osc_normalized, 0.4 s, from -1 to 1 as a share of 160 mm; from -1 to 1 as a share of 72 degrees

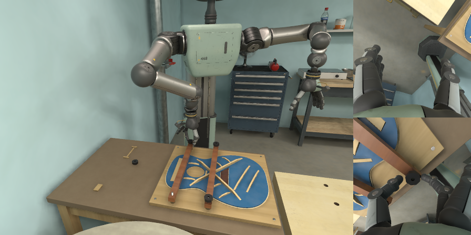R 241 -153 77, 1 -1 -100, -93 -38 -1, 39, tips 0 -30 145, 23 102 129, 0 28 147, -23 103 129. L 371 415 276, -1 1 -100, 0 -100 -1, 126, tips 0 76 145, 23 -74 147, 0 -74 147, -23 -74 147. Base. Camera 1226 -391 670, -90 15 -41, 17 98 -3

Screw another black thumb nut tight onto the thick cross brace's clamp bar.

[0.003, -0.003, -0.010, -0.001, 0.000, 0.004, 0.39, 0.000, 0.000, 0.000, 0.000, 0.000, 0.000, 0.000, 0.000, 0.000, 0.000, 0.000, 0.000, 0.000, 0.000, 0.000, 0.000, 0.000, 0.000, -1.00, 0.000, 0.000, 0.000, 0.000, 0.000, 0.000, 0.000, 0.000, 0.000, 0.000, 0.000, 0.000, 0.000, 0.000, 0.000]
